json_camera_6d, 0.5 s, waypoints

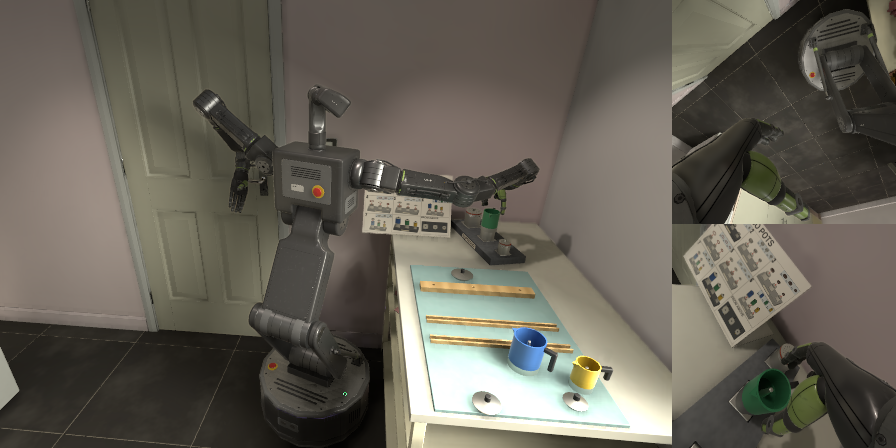R 656 -70 1630, -2 90 43, -40 -41 82, 83, tips 15 -2 125, 23 96 126, 7 95 125, -10 40 66, -21 39 60. L -417 -103 1682, -4 67 -74, 16 -73 -67, 96, tips 15 12 123, 21 -106 124, 4 -106 125, -13 -107 122, -28 -104 102. Base. Camera 785, 2 -91 -42
{"right": {"position": [0.656, -0.070, 1.630], "rotation": [-0.917, 0.153, -0.369, -0.398, -0.407, 0.822], "gripper": 0.083, "thumb": [0.015, -0.002, 0.125], "index": [0.023, 0.096, 0.126], "middle": [0.007, 0.095, 0.125], "ring": [-0.010, 0.040, 0.066], "little": [-0.021, 0.039, 0.060]}, "left": {"position": [-0.417, -0.103, 1.682], "rotation": [0.986, 0.145, 0.080, 0.162, -0.728, -0.666], "gripper": 0.096, "thumb": [0.015, 0.012, 0.123], "index": [0.021, -0.106, 0.124], "middle": [0.004, -0.106, 0.125], "ring": [-0.013, -0.107, 0.122], "little": [-0.028, -0.104, 0.102]}, "base": [0.000, 0.000, 0.000]}

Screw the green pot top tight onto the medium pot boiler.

{"right": {"position": [0.655, -0.057, 1.634], "rotation": [-0.912, 0.160, -0.377, -0.409, -0.398, 0.821], "gripper": 0.083, "thumb": [0.015, -0.002, 0.125], "index": [0.023, 0.096, 0.125], "middle": [0.007, 0.096, 0.125], "ring": [-0.010, 0.040, 0.065], "little": [-0.021, 0.039, 0.059]}, "left": {"position": [-0.418, -0.103, 1.681], "rotation": [0.986, 0.145, 0.080, 0.161, -0.728, -0.667], "gripper": 0.096, "thumb": [0.015, 0.012, 0.123], "index": [0.021, -0.106, 0.124], "middle": [0.004, -0.106, 0.125], "ring": [-0.013, -0.107, 0.122], "little": [-0.028, -0.104, 0.102]}, "base": [0.000, 0.000, 0.000]}
